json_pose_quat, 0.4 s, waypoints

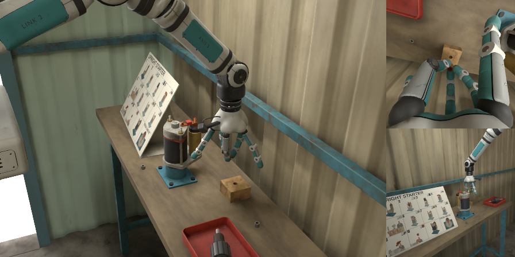R 704 18 156, 0 -1 -100, 70 71 0, 9, tips 0 -12 147, 95 -31 143, 7 9 146, -8 11 147, -95 -31 142. Camera 132 -825 757, 42 78 -45, 88 -47 0
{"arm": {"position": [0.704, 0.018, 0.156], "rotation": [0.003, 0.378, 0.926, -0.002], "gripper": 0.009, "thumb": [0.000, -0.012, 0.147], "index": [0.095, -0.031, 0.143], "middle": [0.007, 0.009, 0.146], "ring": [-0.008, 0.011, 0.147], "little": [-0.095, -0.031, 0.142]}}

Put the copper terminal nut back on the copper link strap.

{"arm": {"position": [0.697, 0.110, 0.215], "rotation": [-0.001, 0.217, 0.976, -0.002], "gripper": 0.000, "thumb": [0.000, -0.003, 0.142], "index": [0.100, -0.033, 0.140], "middle": [0.002, 0.004, 0.143], "ring": [-0.003, 0.004, 0.142], "little": [-0.090, -0.029, 0.145]}}
